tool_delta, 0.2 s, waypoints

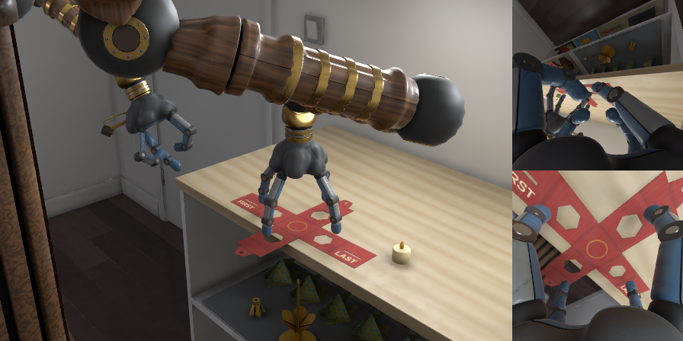R 83 685 1259, 0 100 0, 74 0 -68, 192, tips 0 -106 179, 105 0 179, 0 105 179, -105 0 179. L -202 611 1366, 43 86 -26, -74 50 45, 12, tips 0 -1 178, 33 0 133, 0 -32 135, -33 0 136. Base. Camera 725, -1 42 91, 100 2 0

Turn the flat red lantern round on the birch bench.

R499500502500500500500t500500500i500500500m500500500r500500500 L500500500500500500503t500500500i502500500m500498497r499500496 B500500500
